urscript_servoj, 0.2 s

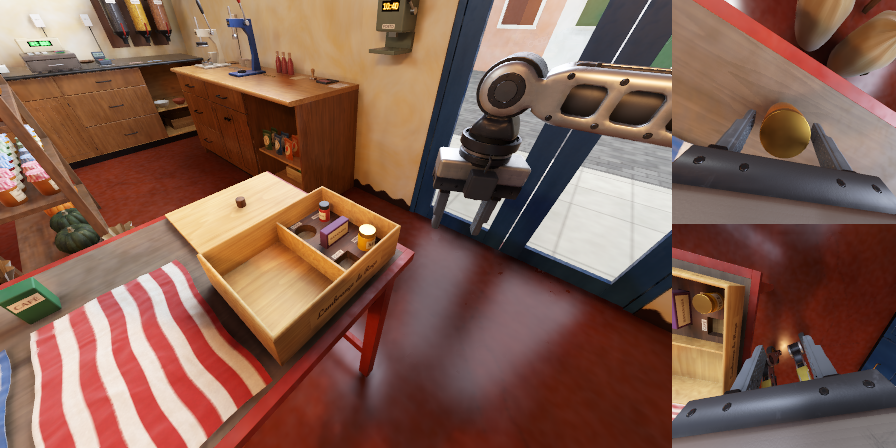R joints 105 42 -98 98 101 -91 68, 458 -183 1002, 0 0 -100, -22 -98 0, 52. L joints 96 84 -129 39 112 -58 20, 280 781 845, 8 21 -97, 92 -39 0, 76. Torso joints 391. Base. Head 3 40. Camera 125 4 1273, 76 4 -64, 5 -100 0
servoj([1.8308, 0.7340, -1.7027, 1.7058, 1.7644, -1.5888, 1.1818]) # right
rq_move(134) # right
servoj([1.6682, 1.4622, -2.2457, 0.6813, 1.9611, -1.0148, 0.3437]) # left
rq_move(79) # left
set_torso([0.391])
set_base([0.000, 0.000, 0.0000])
set_head([0.0519, 0.7003])

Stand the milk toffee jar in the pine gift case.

rq_move(84) # left
set_head([0.0527, 0.7026])
